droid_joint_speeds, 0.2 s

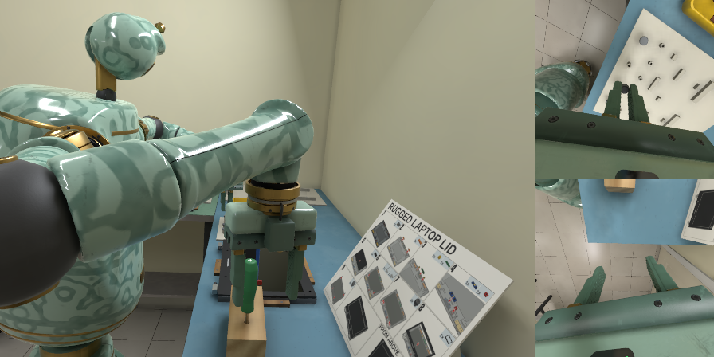R joints 130 82 -106 128 -121 122 -93, 360 -362 236, 1 0 -100, 99 13 1, 66. L joints 78 89 -83 104 -121 92 86, 388 510 82, 0 1 -100, 99 14 0, 12. Torso joints 288. Base. Camera 258 -793 488, 21 96 -21, 98 -20 7

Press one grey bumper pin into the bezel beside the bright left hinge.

[0.00, -0.01, 0.00, 0.00, 0.00, 0.00, 0.01, 0.40, 0.01, -0.10, 0.14, 0.67, -0.23, 0.28, 0.65, 1.00, 0.000, 0.000, 0.000, 0.00]
